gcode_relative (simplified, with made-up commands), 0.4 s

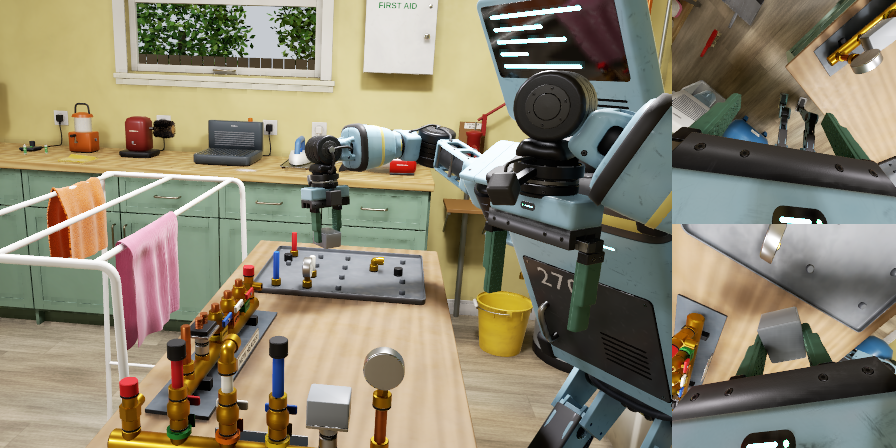R 299 -584 169, -2 13 -99, -99 -11 1, 45. L 487 209 323, 0 0 -100, 0 -100 0, 110. Base. Camera 984 629 556, -49 -84 -25, -87 50 4

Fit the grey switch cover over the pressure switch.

T1 G91 G1 X75.8 Y49.8 Z10.6 A0.0 B-0.2 C-8.8 S33.7
